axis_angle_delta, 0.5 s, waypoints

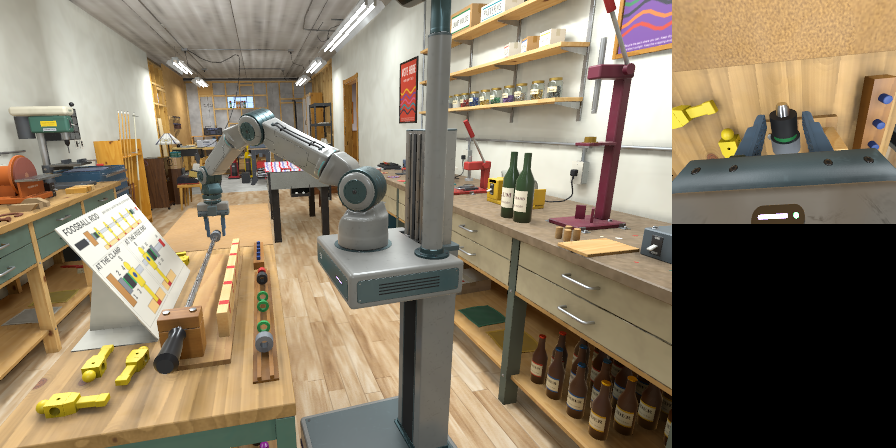R 485 -483 73, 0 1 -100, -100 8 0, 45. Base. Camera 408 988 457, -25 -93 -25, -96 27 -3

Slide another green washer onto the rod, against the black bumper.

position: -0.8 3.8 6.0
